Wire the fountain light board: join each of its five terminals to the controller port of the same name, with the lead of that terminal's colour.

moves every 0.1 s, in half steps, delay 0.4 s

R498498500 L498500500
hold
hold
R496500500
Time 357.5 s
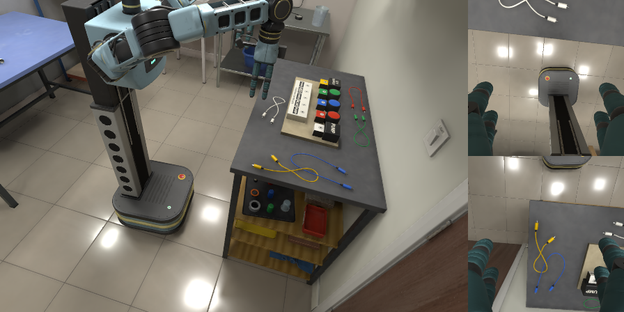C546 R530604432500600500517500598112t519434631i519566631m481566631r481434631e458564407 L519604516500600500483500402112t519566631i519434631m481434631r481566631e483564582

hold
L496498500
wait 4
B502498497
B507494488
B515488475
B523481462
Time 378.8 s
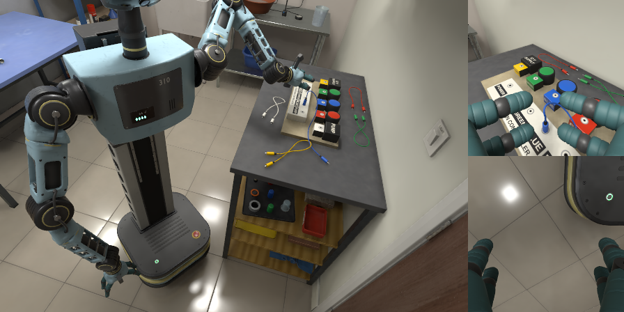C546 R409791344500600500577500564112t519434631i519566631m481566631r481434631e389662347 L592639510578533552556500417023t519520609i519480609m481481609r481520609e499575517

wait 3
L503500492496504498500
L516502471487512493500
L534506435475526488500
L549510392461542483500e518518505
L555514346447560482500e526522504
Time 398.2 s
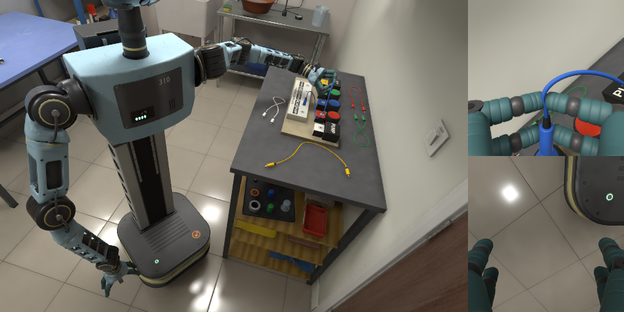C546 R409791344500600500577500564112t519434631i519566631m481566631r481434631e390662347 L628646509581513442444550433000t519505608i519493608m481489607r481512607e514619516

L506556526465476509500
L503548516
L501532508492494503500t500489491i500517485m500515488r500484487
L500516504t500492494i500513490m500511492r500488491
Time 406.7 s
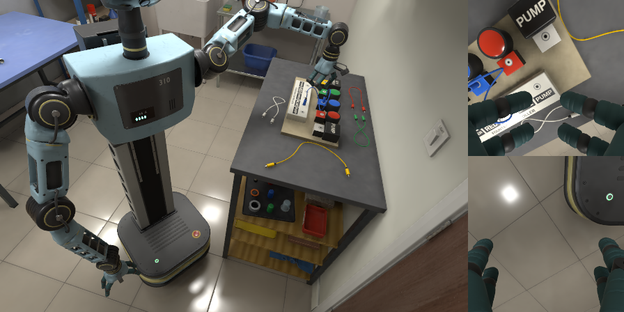C546 R409791346500600500577500564112t519434631i519566631m481566631r481434631e389662348 L600638488500600500422500437024t519520609i519480609m481480609r481520609e526579509

L500500502 B463529470
B459532468
B456535465
B453538462
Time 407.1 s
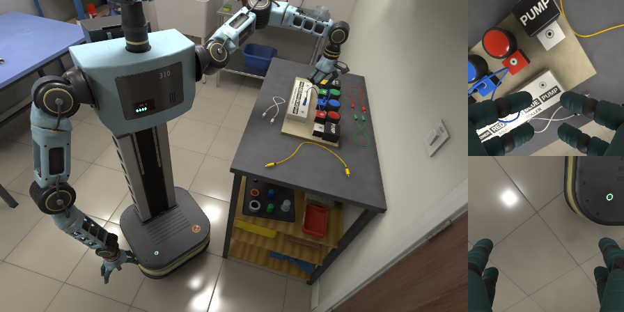C546 R404791359500600500580500560112t519434631i519566631m481566631r481434631e385662362 L602637492500600500419500441024t519520609i519480609m481480609r481520609e529578516

B449541459
B447543458
B445545456
B444546455
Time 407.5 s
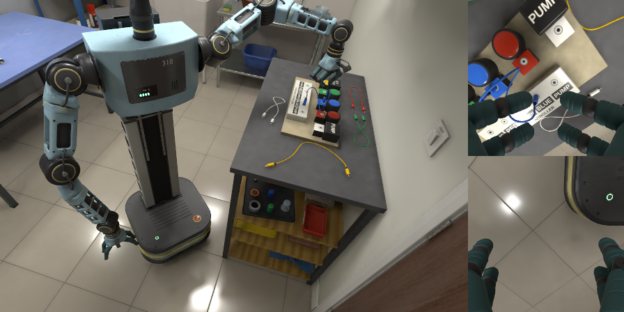C546 R397791383500600500585500552112t519434631i519566631m481566631r481434631e378662388 L607638497500600500414500449024t519520609i519480609m481480609r481520609e537579527

B442547454
B442547454
B442547453
B443547454
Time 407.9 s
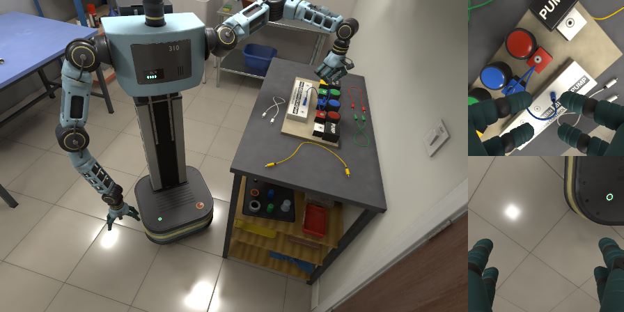C546 R392791417500600500591500541112t519434631i519566631m481566631r481434631e374662424 L614637504500600500408500460024t519520609i519480609m481480609r481520609e548579542

B443546455
B445544456
B447543457
B450541459
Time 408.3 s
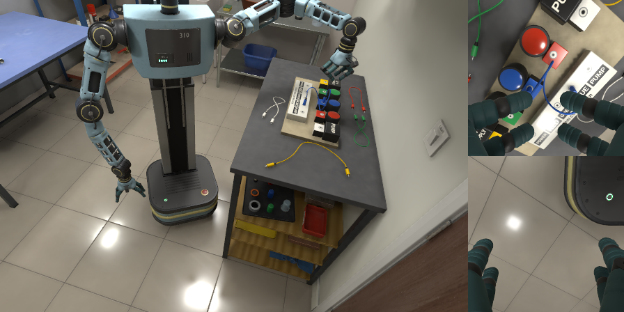C546 R391791454500600500596500528112t519434631i519566631m481566631r481434631e373662463 L623638510500600500404500473024t519520609i519480609m481480609r481520609e563579557

B452538462
B455535464
B459533467
B463530471
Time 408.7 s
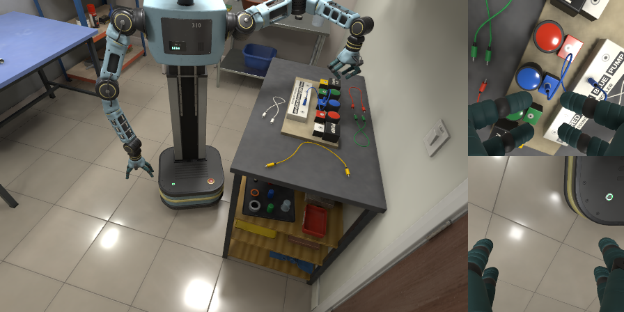C546 R394791490500600500599500515112t519434631i519566631m481566631r481434631e379662501 L632638515500600500401500486024t519520609i519480609m481480609r481520609e579579569

B468526475
B472521478
B477517482
B482513486
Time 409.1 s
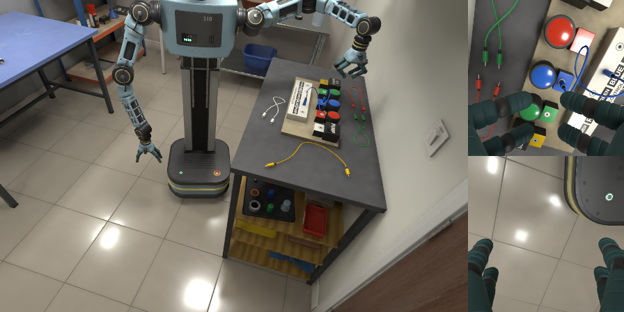C546 R401791518500600500600500505112t519434631i519566631m481566631r481434631e386662531 L639638517500600500400500496024t519520609i519480609m481480609r481520609e592579577

B488510490
B493505494
hold
hold
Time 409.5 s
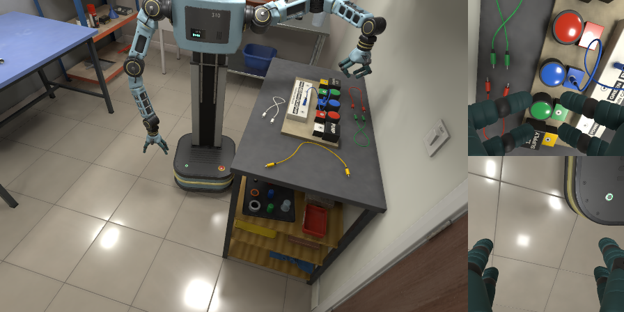C546 R407791536500600500600500498112t519434631i519566631m481566631r481434631e393662550 L645638519500600500400500503024t519520609i519480609m481480609r481520609e601578582

hold
hold
hold
L516506497
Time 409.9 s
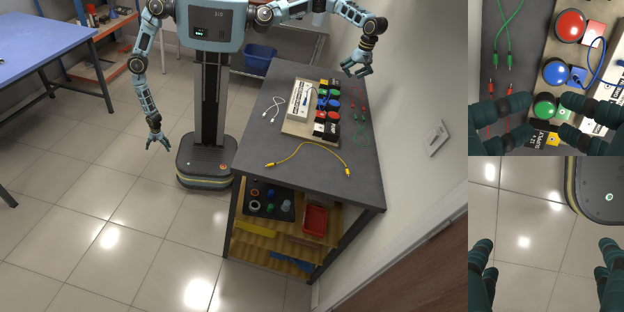C546 R408791541500600500600500496112t519434631i519566631m481566631r481434631e395662555 L646638519500600500400500505024t519520609i519480609m481480609r481520609e604578583

L535514488500500498500
L564534471500500496500
L588556462500502494500
L594586461499504492500
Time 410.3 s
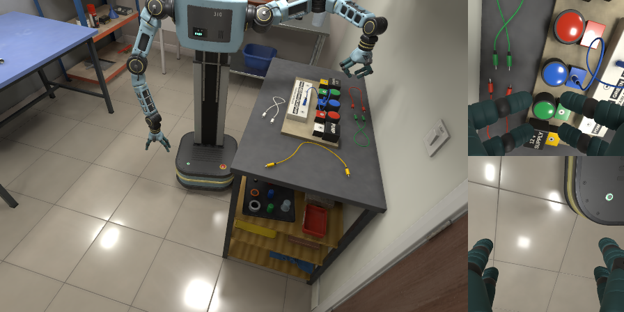C546 R408791540500600500600500496112t519434631i519566631m481566631r481434631e395662555 L646638519500600500400500505024t519520609i519480609m481480609r481520609e604579583

L586610466499506490500
L564628475499508488500
L547636483499510488500
L531632490499510490500
